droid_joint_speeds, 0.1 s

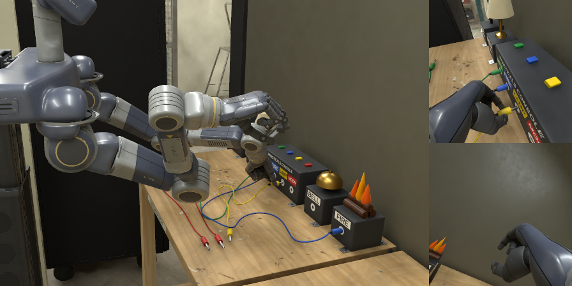R joints -8 68 43 123 5 -106 -39, 501 -321 388, 72 0 -69, 69 0 72, 15, tips 15 26 124, 15 68 125, 6 44 74, -10 40 66, -21 39 60. L joints 6 62 -55 52 10 -95 141, 678 167 48, 51 -11 -85, 13 -97 20, 1, tips 15 -36 124, 16 -59 125, 7 -45 63, -10 -43 57, -21 -41 51. Torso joints 577. Base. Camera 186 -1174 676, 20 92 -33, 98 -21 2

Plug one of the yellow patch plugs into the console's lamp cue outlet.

[0.00, 0.00, 0.00, 0.00, 0.00, 0.00, 0.00, 0.85, 0.000, 0.000, 0.000, 0.000, 0.000, 0.000, 0.000, 0.000, 0.000, 0.000, 0.000, 0.000, 0.000, 0.000, 0.000, -0.01, 0.02, 0.01, -0.04, 0.00, 0.02, -0.01, 1.00, 0.001, -0.026, -0.010, 0.002, 0.022, -0.010, 0.000, 0.000, 0.000, 0.000, 0.000, 0.000, 0.000, 0.000, 0.000, 0.000, 0.000, 0.000, 0.00]
